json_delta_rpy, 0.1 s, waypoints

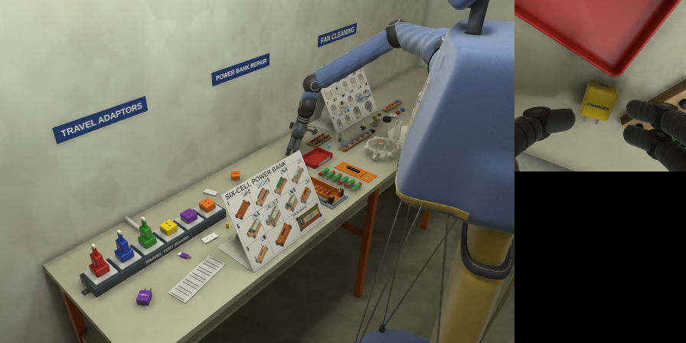R 713 -500 49, 25 5 -97, -17 98 1, 52, tips 0 -38 162, 15 37 164, -15 37 164. Base. Camera 103 1293 1134, 34 -77 -54, -92 -40 -1

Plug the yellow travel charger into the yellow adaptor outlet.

{"arm": {"position": {"x": -1.1, "y": -0.5, "z": -13.3}, "grip": 0.35, "index": {"index_x": 0.0, "index_y": 0.3, "index_z": 0.3}, "middle": {"middle_x": 0.0, "middle_y": 0.4, "middle_z": 0.3}}, "base": {"forward": -0.1, "left": 0.0, "turn_left": 0.0}}
